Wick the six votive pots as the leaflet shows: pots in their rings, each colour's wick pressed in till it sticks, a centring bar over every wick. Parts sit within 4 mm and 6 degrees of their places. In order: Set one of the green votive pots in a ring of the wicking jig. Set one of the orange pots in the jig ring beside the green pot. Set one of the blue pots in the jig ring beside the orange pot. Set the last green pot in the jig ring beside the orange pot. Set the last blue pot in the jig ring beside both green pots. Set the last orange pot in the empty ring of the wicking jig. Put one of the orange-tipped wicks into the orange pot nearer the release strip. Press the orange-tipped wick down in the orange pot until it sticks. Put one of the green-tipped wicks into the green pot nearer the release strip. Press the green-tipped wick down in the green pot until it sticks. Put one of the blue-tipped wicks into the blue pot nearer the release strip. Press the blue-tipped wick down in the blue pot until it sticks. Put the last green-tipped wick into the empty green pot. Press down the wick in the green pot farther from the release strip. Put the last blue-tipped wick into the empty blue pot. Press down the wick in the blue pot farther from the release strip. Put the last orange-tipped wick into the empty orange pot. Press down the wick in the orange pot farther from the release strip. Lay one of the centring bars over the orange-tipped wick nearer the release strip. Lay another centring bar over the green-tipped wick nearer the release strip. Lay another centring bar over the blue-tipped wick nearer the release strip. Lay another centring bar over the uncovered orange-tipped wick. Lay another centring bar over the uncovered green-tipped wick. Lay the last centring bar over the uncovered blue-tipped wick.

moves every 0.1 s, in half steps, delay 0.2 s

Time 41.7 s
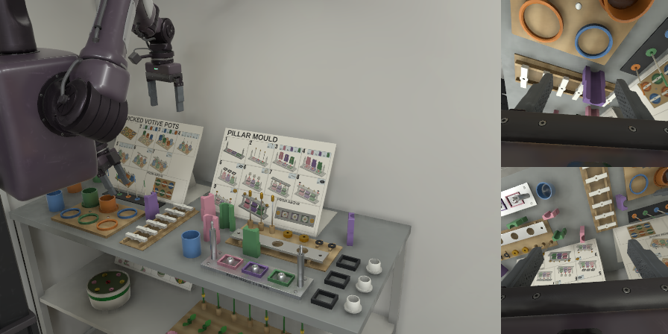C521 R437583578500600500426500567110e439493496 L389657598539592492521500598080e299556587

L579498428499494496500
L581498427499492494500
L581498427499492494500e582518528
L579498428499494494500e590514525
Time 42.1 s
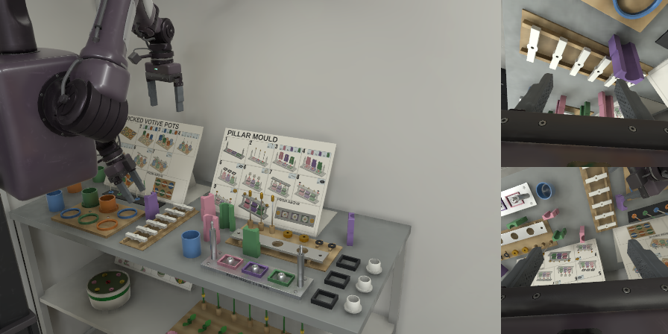C521 R437583578500600500426500567110e439493496 L405657584542590493516500599080e312558595

L579496429501494494500
L579496429501492494500
L579498428499492494500
L579498428499494494500e601526495
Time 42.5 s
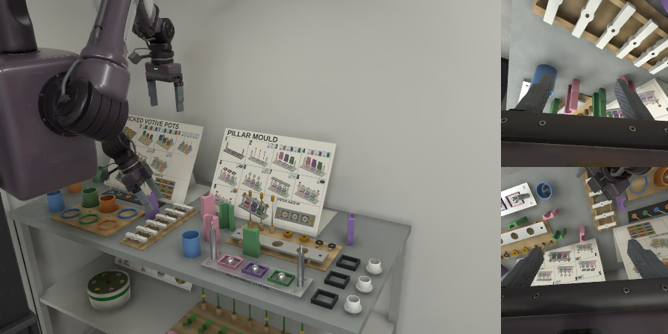C521 R437583578500600500426500567110e439493496 L425657567547588495510500600080e331562600

L578498432501494496500e604522488
L576498434501494496500e596528479
L565506440499494494500e579528474
L547520455499496496500
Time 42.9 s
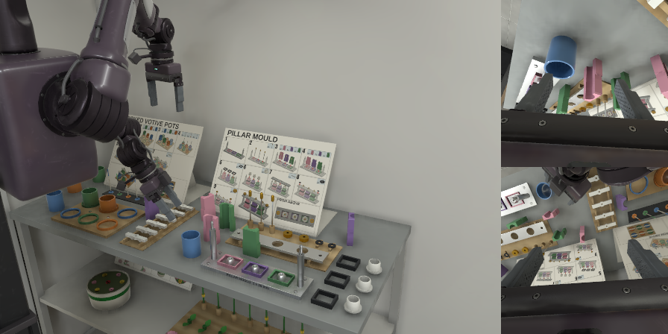C521 R437583578500600500426500567110e439493496 L443657552550586498504500600080e354568599

L529532471502498498500
L512532486
L501524496
hold
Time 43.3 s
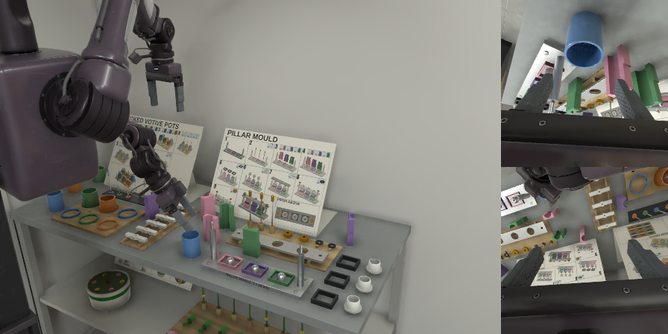C521 R437583578500600500426500567110e439493496 L454661542553585500501500600080e368574594

hold
hold
hold
L500518498
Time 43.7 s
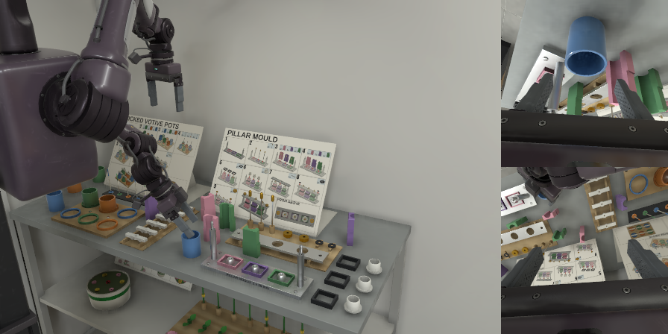C521 R437583578500600500426500567110e439493496 L455664542553585500501500600080e368576594

L498536498
L497546496e505518491
L497546496e508516490
L500536498e507516491
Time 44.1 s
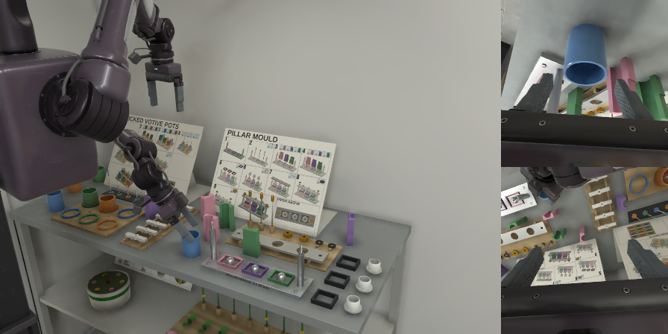C521 R437583578500600500426500567110e439493496 L454670542553585500501500600080e368578593

L500524498e503512493
L499512496e502506498
Le502502500
hold
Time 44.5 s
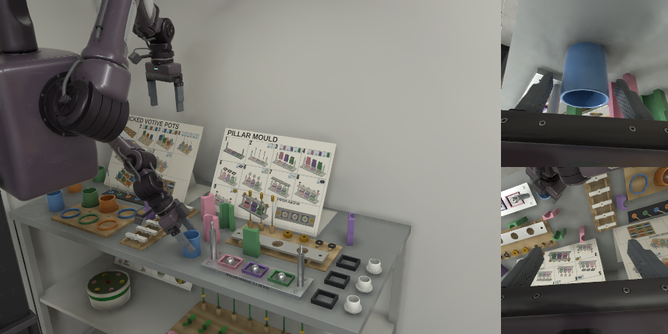C521 R437583578500600500426500567110e439493496 L454677542553585500501500600080e369581591

hold
L500498498500500500466
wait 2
L500500498
hold
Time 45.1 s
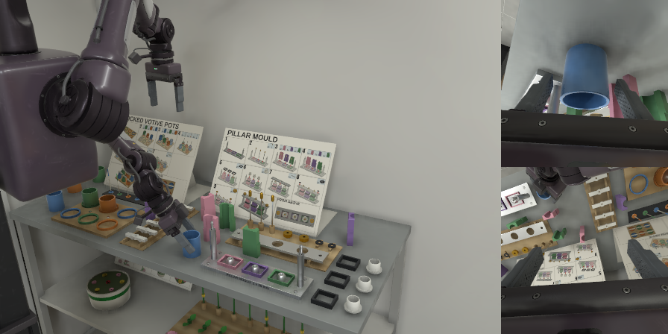C521 R437583578500600500426500567110e439493496 L454677542553585500501500600080e369581591

hold
hold
hold
hold
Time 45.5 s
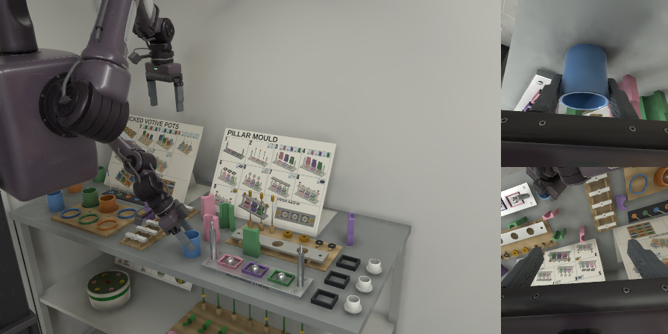C521 R437583578500600500426500567110e439493496 L454677542553585500501500600056e369581591

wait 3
L500496498
L500478498
L502454498
L500432498500498500500e494470513
L496416501e493458517
L488408510500496500500e481456521
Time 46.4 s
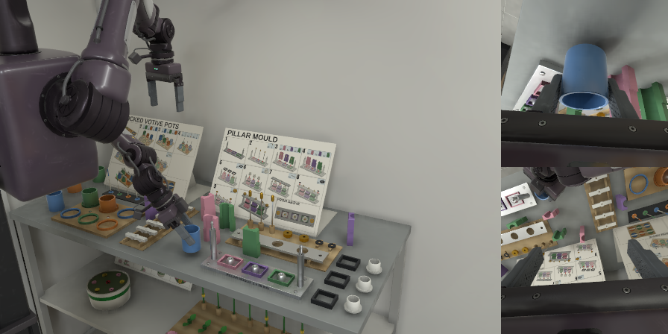C521 R437583578500600500426500567110e439493496 L454671542553585500501500600056e368580592

L474412523500490500500e467460522
L457432542500484500500e449464523
L441456559500478500500e431472522
L430476567500476500500e416478519
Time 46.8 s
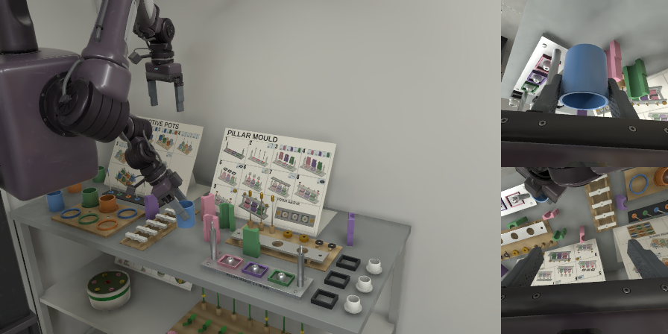C521 R437583578500600500426500567110e439493496 L450652546553585502495500600056e364571596

L427490569500474500500e409484512
L427498569500474500500e405488504
L427500569502474500500e406486498
L429498569502474500500e407484492
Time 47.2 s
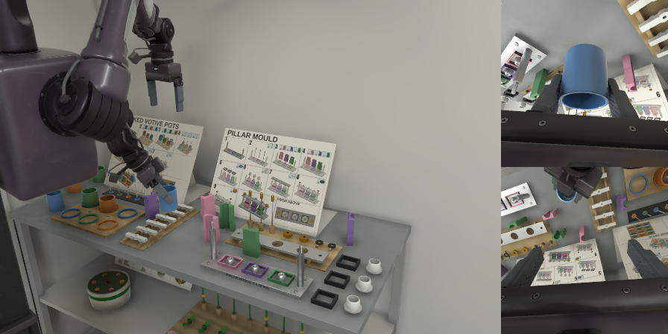C521 R436583578500600500426500567110e439493496 L435648562552585512476501597056e346565600

L429498569500474502500e408486485
L427500569500474500500e406484476
L427500570500474500500
L427498570500474500500
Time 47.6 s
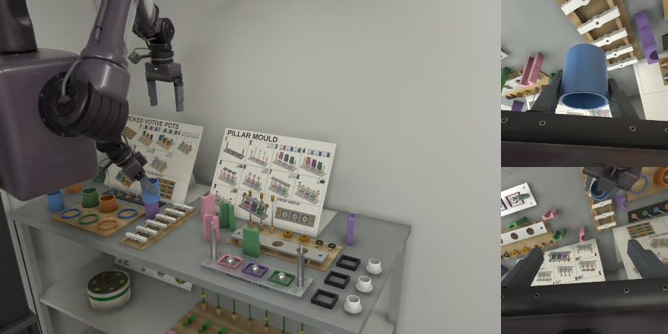C521 R437583578500600500426500567110e439493495 L418648577548585522458500591056e324562598

L426500568500474500500
L428510567502474500500
L432524563502476502500
L446546550500480502500
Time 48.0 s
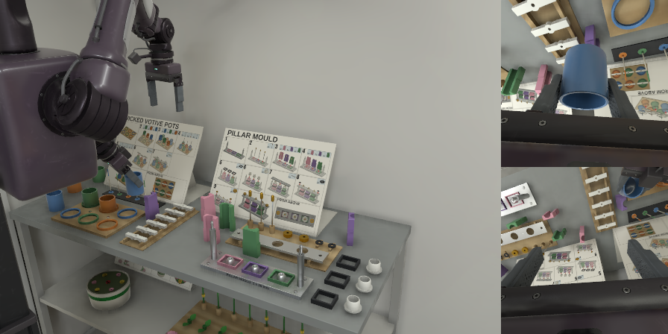C521 R436583578500600500426500567110e439493496 L402648593543585531440500580056e305559591

L461562535500486500500
L479564520500492500500
L491556508
L498544498
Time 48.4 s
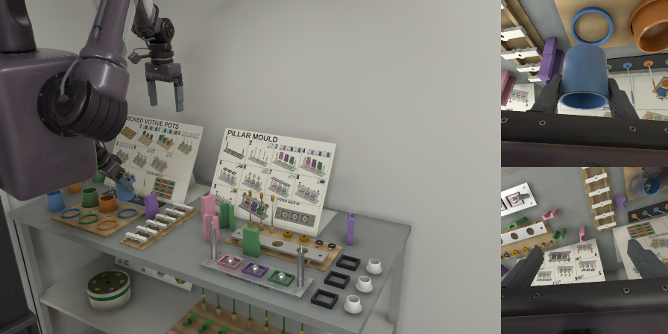C521 R437583578500600500426500567110e439493496 L391660604538585537430500572056e298559586

L499530496e520508513
L499514496
hold
hold
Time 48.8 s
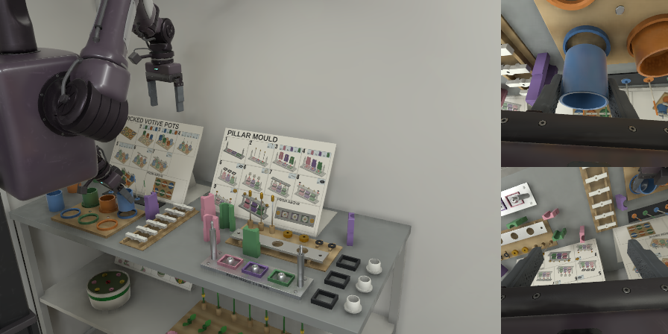C521 R437583578500600500426500567110e439493495 L390669604538585537430500571056e302562588

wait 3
L501496496
hold
hold
L499498496
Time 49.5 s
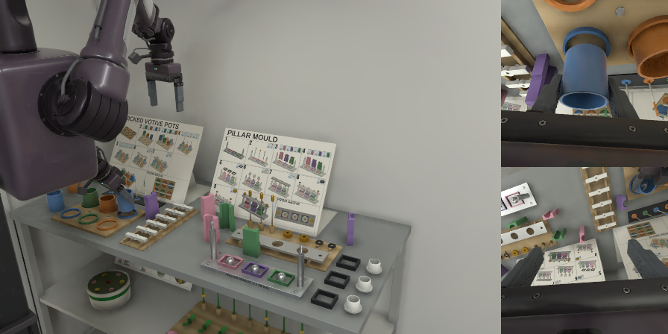C521 R437583578500600500426500567110e439493496 L390669604538585537430500571056e303562589

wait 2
L500502498
L500506498
L499514496
L497520496
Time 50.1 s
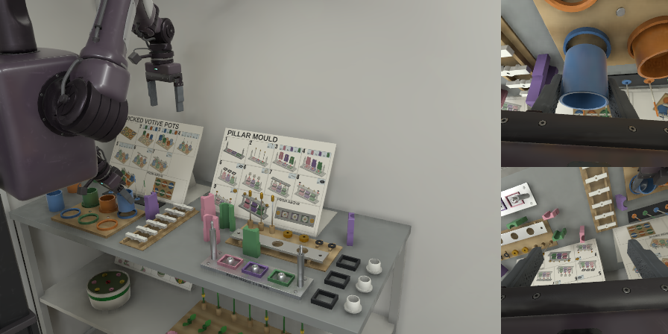C521 R437583578500600500426500567110e439493496 L390669604538585537430500571056e303562589

L500518498
L500512498
L500506498
hold
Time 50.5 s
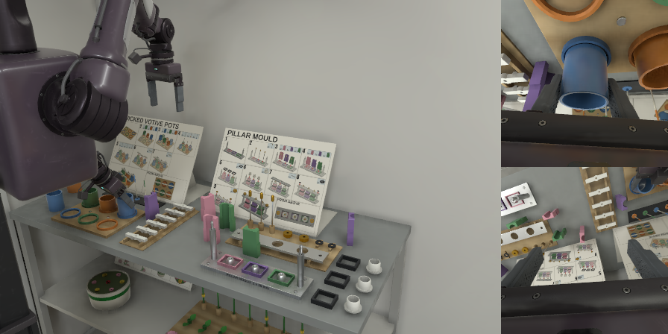C521 R437583578500600500426500567110e439493496 L390673604538585537430500571056e305564590

hold
L499498496500500500512
hold
hold
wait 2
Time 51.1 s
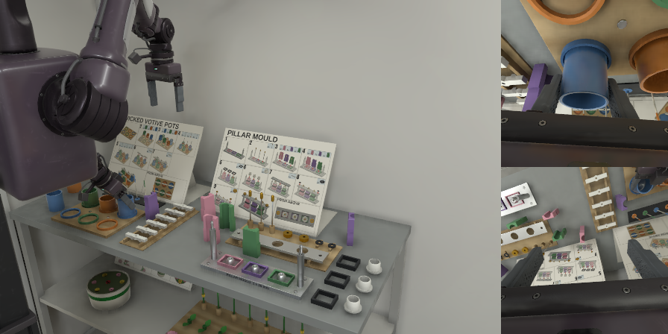C521 R437583578500600500426500567110e439493496 L390674604538585537430500571056e305564590

hold
L502494498
L502476498
L500452498
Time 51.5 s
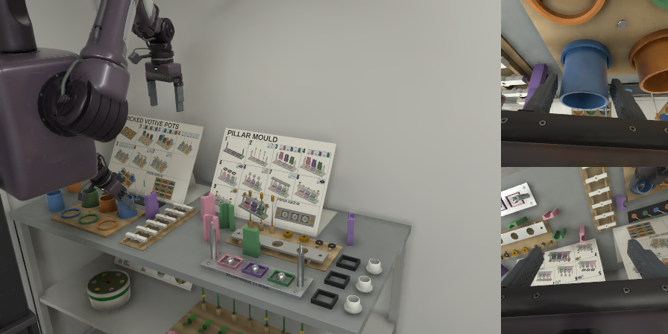C521 R437583578500600500426500567110e439493496 L390674604538585537430500571068e305564590

L496428503502498500500
L492414512
L476426537500494500500
L459450566500488500500
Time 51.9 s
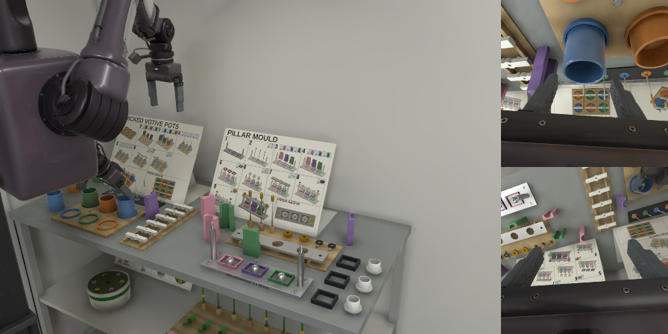C521 R437583578500600500426500567110e439493496 L390665605537585538429500571068e300561587

L450478584500484500500
L447498590500484500500
L447504590500484500500
L445504591500482500500
